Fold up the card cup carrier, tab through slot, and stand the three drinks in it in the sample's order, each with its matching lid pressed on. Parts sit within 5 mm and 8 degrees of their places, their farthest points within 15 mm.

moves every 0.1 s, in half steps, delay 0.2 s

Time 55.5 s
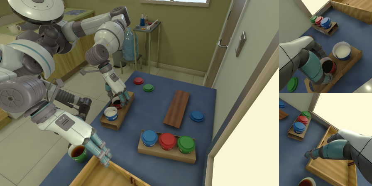C542 R451620313500600500590500456107t549509656i530634652m506638653e324517336 L467641389494600504417493555054t521480653i530405654m506406654e466573516

hold
R491506505t496504500i500493501m500496500e490506495 Lt500495500i500503500m500501500
R471516513501502504500t499510501i500489501m500493500e465528482 Lt500499500i500501500m500501500
R450526522502502506500t500512501i500488501m500490500e440552469 Lt500501500i500499500m500499500
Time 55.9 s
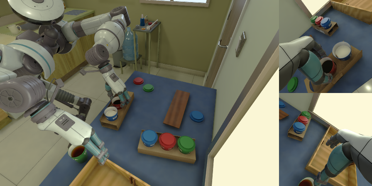C542 R451620313500600500590500456119t522487652i530629653m506630654e323517335 L467641389494600504417493555054t521480653i530405654m506406654e466572516

R434536531504502507500t500511500i500489500m500490500e423574461
R432536532504502507500t500505500i500495500m500489500e421578464 Lt501500500i500499500m500498500
R441532531504502507500t499505500i500495500m500489500e440554481 Lt501500500i500499500m500498500
R457524524t500504500i500496500m500495500e466520500 Lt500504500i500495500m500495500
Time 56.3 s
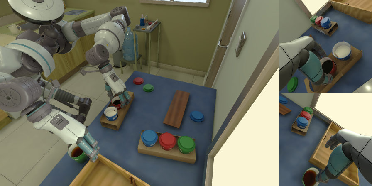C542 R440625319497600502589504454094t522501653i530614655m506619654e309530329 L467641389494600504417493555058t521483653i530404654m506405654e466573516

R479512513t500503500i500498500m500501500e487500506 L501498502t500508500i500491500m500491500
Rt500510500i500494500m500499500e499498503 L501490504t500511500i500488500m500489500
R500500500501500502500t500501500i500499500m500499500 L501476504t500506500i500493500
Rt500506500i500495500m500496500 L502462512500498500500
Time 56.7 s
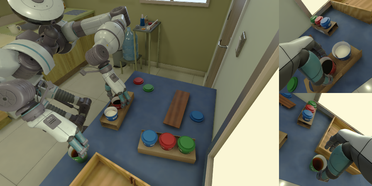C542 R433629323495600503589506454086t522505653i530610655m506613654e304533329 L467641389494600504417493555071t521488653i530397655m506398654e466572516

Rt500496500i500502500m500498500 L503448529499496498500e493468530
Rt500497500m500499500 L506444553499496498500e491464551
L507446575500494500500e490466574
L509456589500492500500e490476587
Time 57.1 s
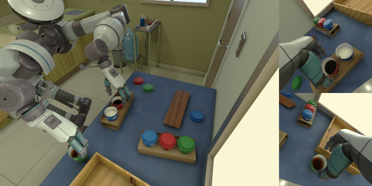C542 R433629323494600503589507454079t521509653i530608655m506610654e304533329 L467633393495600504416494554080t521493653i530392655m506392654e464566522

L510464598500490500500e488484594
L512474603500490500500e484488602
L511486608500492500500e481496605
L512492610501492497500e476498604
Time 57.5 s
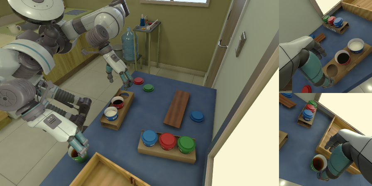C542 R433629323494600503589507454082t521507653i530609655m506610654e304533329 L469624412495600503413495549080t521493653i530392655m506392654e462563541

R500500500 L512496612501490497500e472502603
L512496612502490499500e468506605
L512498610500490500500e464512604
L512500610500490500500e457510604
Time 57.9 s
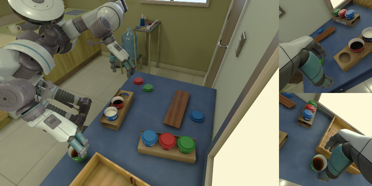C542 R433629323494600503589507454082t521507653i530609655m506610654e304533329 L472622435497600502410496543080t521493653i530392655m506392654e456563564

L512500610502490499500
L512496610502490499500
L510498610500490500500e442518596
L512498612500490500500e435518598
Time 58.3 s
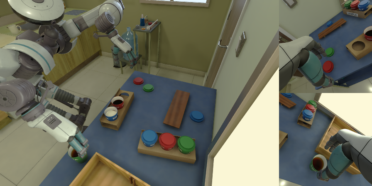C542 R433629323494600503589507454082t521507653i530609655m506610654e304533329 L474622457497600502407497537080t521493653i530392655m506392654e446567585

L512496612499490498500e429518594
L510498610501490497500
L512496610502490499500
L511498608500490500500e422528579
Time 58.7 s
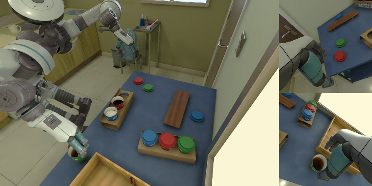C542 R433629323494600503589507454082t521507653i530609655m506610654e304533329 L476621481499600500405499530080t521493653i530392655m506392654e432571605

L512498610500490500500e418524572
L511498608499490498500
L510496606501490497500
L509496596502492499500
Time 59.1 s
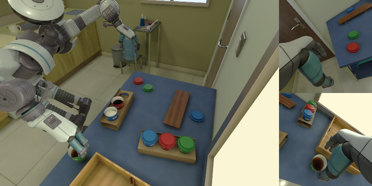C542 R433629323494600503589507454082t521507653i530609655m506610654e304533329 L478621503499600500403499523080t521493653i530392655m506392654e415578621

L509498581500492500500
L507500556e452512528
L505500528
hold
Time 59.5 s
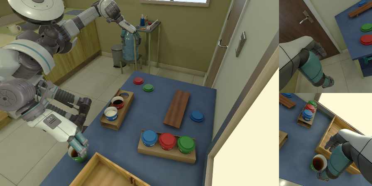C542 R433629323494600503589507454082t521507653i530609655m506610654e304533329 L480620522500600499402500517080t521493653i530392655m506392654e402583630

hold
hold
hold
hold
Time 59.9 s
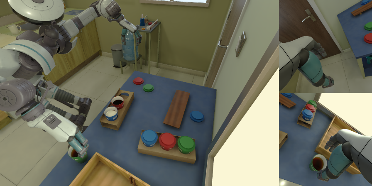C542 R433629323494600503589507454082t521507653i530609655m506610654e304533329 L480620524500600500402500517080t521493653i530392655m506392654e401583630

L498500501
hold
hold
hold
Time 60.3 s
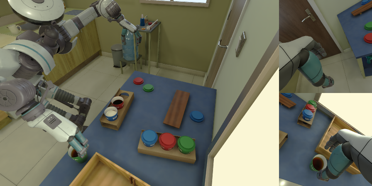C542 R433629323494600503589507454082t521507653i530609655m506610654e304533329 L480620524500600500402500517080t521493653i530392655m506392654e401583630

R498518501t500503500i500497500m500497500
R497536503t500505500i500495500m500495500
R497546503i500495500m500495500
R501544502t500504500m500499500
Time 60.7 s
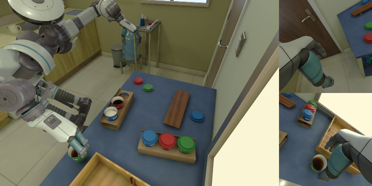C542 R433632323494600503588507454080t521508653i530608655m506608654e305533328 L480620524500600500402500517080t521493653i530392655m506392654e401583630

R500538500t500512500i500493500m500496500
R500530500t500499500i500499500m500499500
R498516501t500498500
R500506500
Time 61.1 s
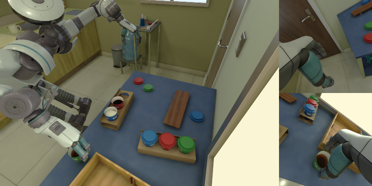C542 R433640323494600503589507454066t521516653i530601655m506604654e308535326 L480620524500600500402500517080t521493653i530392655m506392654e401583630

hold
Ri500501500
Rt500502500i500498500m500498500
Rt500505500i500495500m500495500
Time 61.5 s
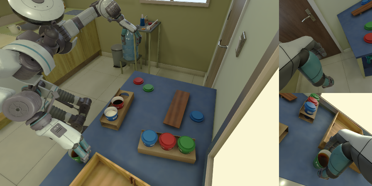C542 R433641323494600503589507454071t521512653i530603655m506604654e308535325 L480620524500600500401500517080t521493653i530392655m506392654e401583630

hold
Rt500504500i500495500m500495500
Rt500504500i500495500m500495500
Ri501500500m500495500
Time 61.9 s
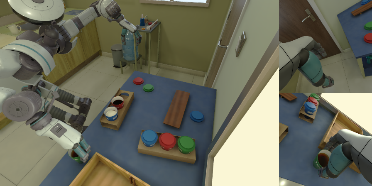C542 R433641323494600503589507454063t521516653i530599655m506599655e308535325 L480620524500600500401500517080t521493653i530392655m506392654e401583630

Rt500502500i500499500m500500499
Rt500506500i500497500
Rt500509499i500494499m500499499
hold
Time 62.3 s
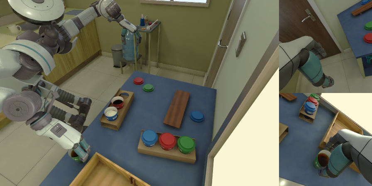C542 R433641323494600503589507454060t521517653i530598655m506597654e308535325 L480620524500600500402500517080t521493653i530392655m506392654e401583630

Rt501509499i500492499m500495500
hold
hold
R500488500
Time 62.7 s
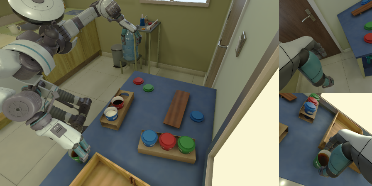C542 R433641323494600503589507454057t521519653i530597654m506596654e308535325 L480620524500600500402500517080t521493653i530392655m506392654e401583630

R500474500
R500452500
R501434504
R503418510500498500500e471506507
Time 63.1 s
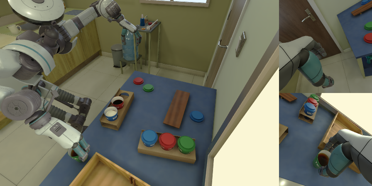C542 R433638323494600503589507454055t521519653i530596654m506595654e306534327 L480620524500600500402500517080t521493653i530392655m506392654e401583630

R509414520e472528490
R516426539500494500500e492522488 L499500498
R526444557501492502500
R537464578501488502500
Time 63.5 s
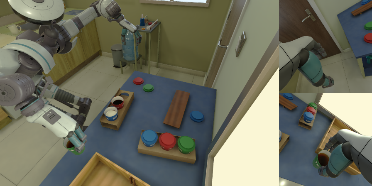C542 R434622326494600503589506455055t521519653i530595654m506595654e302536328 L480620524500600500402500517080t521493653i530392655m506392654e401582630

R545478591500486500500
R545490597500486500500
R546494599502486499500
R547498601502484499500
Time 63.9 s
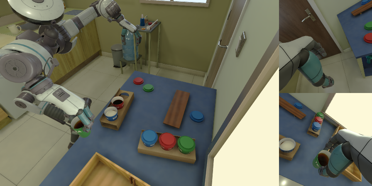C542 R441615342493600501593507463055t522519653i530595654m506595654e312534325 L480620524500600500401500517080t521493653i530392655m506392654e401582630

R548500600502484499500
R547502601502486499500e586482492
R547502601502486499500e589474503
R547500603502484499500e590468513
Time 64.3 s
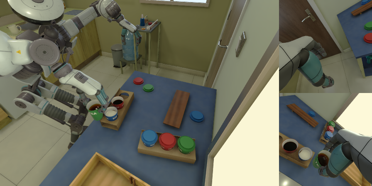C542 R451614363493600501596507473055t522519653i530595654m506595654e329531322 L480620524500600500401500517080t521493653i530392655m506392654e401582630

R547500603502484499500e591462524
R547500601502484499500e592456532
R546502599502486499500e590454541
R545508597504486499500e593476527
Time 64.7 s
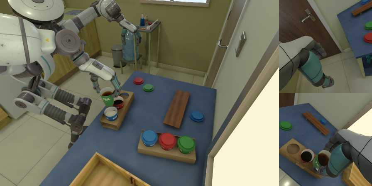C542 R460614383492600500598507483055t522519653i530595654m506595654e348523327 L480620524500600500401500517080t521493653i530392655m506392654e401582630

R542516592504486499500e593496517
R536528575503488497500e587508508
R528538556501492497500e579522498
R518542536502494499500e561526493
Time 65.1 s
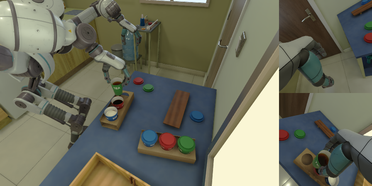C542 R469616403492600500599508493055t522519653i530595654m506595654e368519333 L480620524500600500401500517080t521493653i530392655m506392654e401582630

R508540518
R502526508
hold
hold
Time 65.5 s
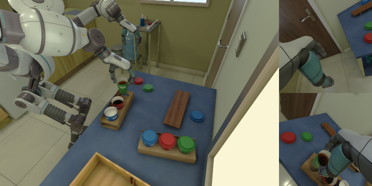C542 R472625409493600500600507496055t522519653i530595654m506595654e377522333 L480620524500600500402500517080t521493653i530392655m506392654e401582630

hold
hold
hold
hold
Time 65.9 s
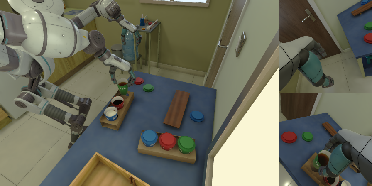C542 R472625410493600500600507496055t522519653i530595654m506595654e377522332 L480620524500600500402500517080t521493653i530392655m506392654e401582630

R499512496
R498524494
R498536494
R499542496
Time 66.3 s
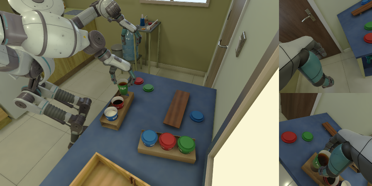C542 R472627409493600500600507496055t522519653i530595654m506595654e378523332 L480620524500600500401500517080t521493653i530392655m506392654e401582630

R499546498
R500544500
R500538500
R500528500
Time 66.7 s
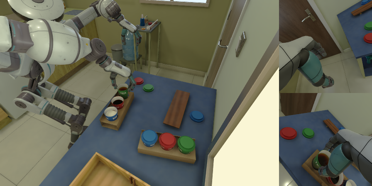C542 R472635408493600500600507496055t522520653i530595654m506595654e383526331 L480620524500600500401500517080t521493653i530392655m506392654e401582630

R499520498
R500514500
R500508500
Rt501510499i499493500m500497500
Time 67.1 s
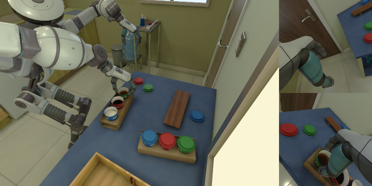C542 R472641408493600500600507496055t522520653i530595654m506595654e385528331 L480620524500600500402500517080t521493653i530392655m506392654e401582630

R499506498
hold
Rt501507499i500495499m500498499
Rt500502500i500498500m500499500
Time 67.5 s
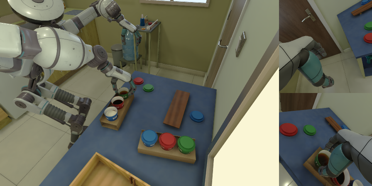C542 R472641408493600500600507496054t522520653i530595655m506594654e385528331 L480620524500600500402500517080t521493653i530392655m506392654e401582630

Rt500499500i500501500m500501500
hold
Rt500499500i500501500m500502500
Ri500501500
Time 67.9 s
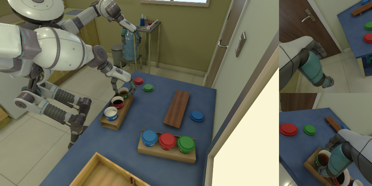C542 R472641408493600500600507496057t522518653i530596655m506595654e385528331 L480620524500600500402500517080t521493653i530392655m506392654e401582630

Rt500497500i500503500m500503500
Rt500493500i500507500m500507500
R500502500t500490500i500512500m500510500
Ri500509500m500510500
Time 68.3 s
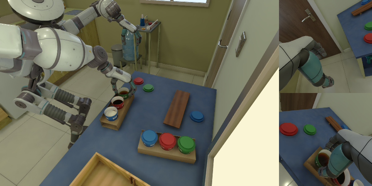C542 R471642408493600500600507496062t522516653i530599655m506598654e386528331 L480620524500600500402500517080t521493653i530392655m506392654e401582630

hold
hold
hold
hold
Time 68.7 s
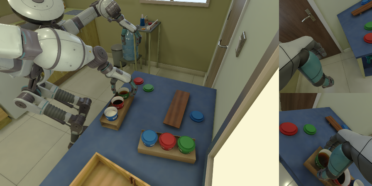C542 R471642408493600500600507496081t522507653i530609655m506608654e386528331 L480620524500600500402500517080t521493653i530392655m506392654e401582630

hold
hold
hold
R500496500
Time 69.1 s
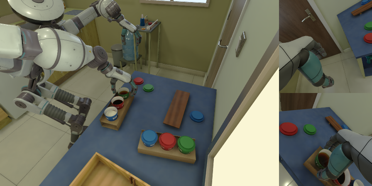C542 R471642408493600500600507496081t522507653i530609655m506609654e386528331 L480620524500600500402500517080t521493653i530392655m506392654e401582630

R500492500
R500480500
R503468503
R512454511500496500500
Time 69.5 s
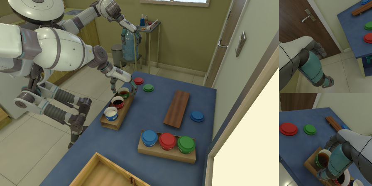C542 R471641408493600500600507496081t522507653i530609655m506609654e385527331 L480620524500600500402500517080t521493653i530392655m506392654e401582630

R525450519499494498500e499496504
R544458534499488498500e526510502
R563474547501484497500e552512513
R578488559501480496500e574524516
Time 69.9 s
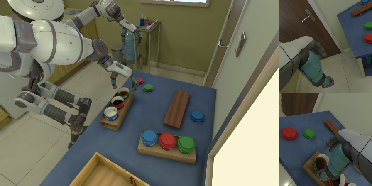C542 R475632411494600500600506499081t522507653i530609655m506609654e385526332 L480620524500600500401500517080t521493653i530392655m506392654e401583630

R583496564503480495500e586542513
R584504566503480495500e588546514
R583510564502480493500e588548518
R575526558502480493500e582550520
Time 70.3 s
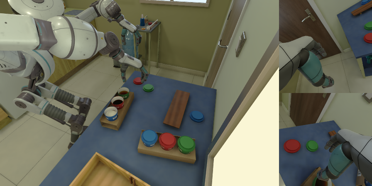C542 R491629423496600499599504513081t522507653i530609655m506609654e402532336 L480620524500600500401500517080t521493653i530392655m506392654e401582630

R564540551502482493500e576560514
R547554537503488495500e564568503
R533562523503492497500
R516562510
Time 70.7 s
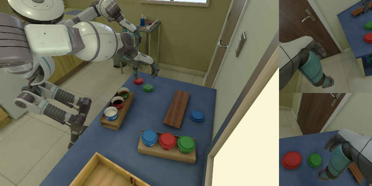C542 R506635435500600499597501526081t522507653i530609655m506609654e418543340 L480620524500600500401500517080t521493653i530392655m506392654e401582630

R506550505501498497500
R499530503
hold
hold
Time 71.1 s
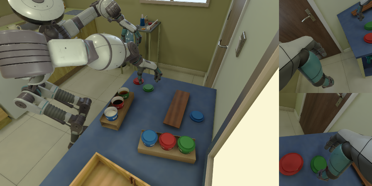C542 R509646437500600500596500529081t522507653i530609655m506609654e423549341 L480620524500600500402500517080t521493653i530392655m506392654e401582630

hold
R501514496t500506500i500497500m500496500
R501526496t500507500i500496500m500495500
R500536494i500496500m500495500
